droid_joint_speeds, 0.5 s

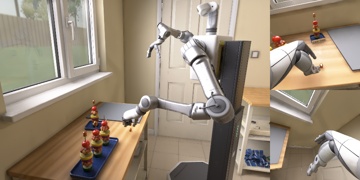R joints 91 50 -58 111 -111 96 -104, 559 -59 430, 0 0 -100, 100 0 0, 104, tips 9 -10 133, 25 112 135, 7 113 135, -11 113 131. L joints -44 31 12 131 23 -46 56, 300 504 57, 29 -31 -91, -73 -68 0, 18, tips 15 -27 134, 17 -75 135, 7 -47 80, -10 -44 71. Torso joints 788. Base. Camera -397 1192 536, 67 -70 -26, -73 -69 -1

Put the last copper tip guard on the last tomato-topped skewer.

[0.00, 0.00, 0.00, 0.00, 0.00, 0.00, 0.00, 0.00, 0.000, 0.000, 0.000, 0.000, 0.000, 0.000, 0.000, 0.000, 0.000, 0.000, 0.000, 0.000, 0.12, -0.12, -0.12, -0.16, -0.13, 0.07, -0.06, 0.94, 0.001, -0.005, 0.000, 0.000, 0.013, 0.000, 0.000, 0.000, 0.000, 0.000, 0.000, 0.000, 0.000, 0.000, 0.000, 0.000]
